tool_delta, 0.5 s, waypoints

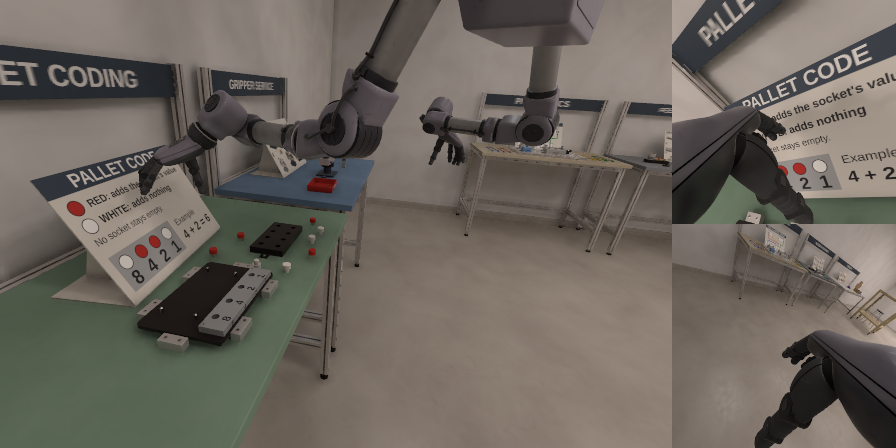R 436 241 1257, -7 99 11, 87 1 49, 96, tips 15 -12 123, 26 105 124, 5 106 125, -16 106 122, -40 102 103. L -374 241 736, -14 99 7, 95 11 29, 96, tips 15 12 123, 26 -105 124, 5 -106 125, -16 -106 122, -40 -102 103. Base. Camera 1301, 2 39 92, 100 -6 0

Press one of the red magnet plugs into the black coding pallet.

R500500500500500500500 L500500500500500500500 B500500353
